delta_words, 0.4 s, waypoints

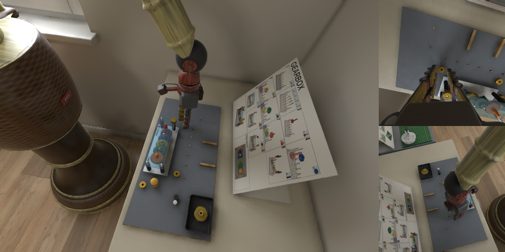R 20 548 407, -1 100 0, 14 0 -99, 28. Base. Camera 606, 5 82 57, 100 -6 0

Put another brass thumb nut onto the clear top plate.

R down 23 away 1 tipaway 0 B500500500
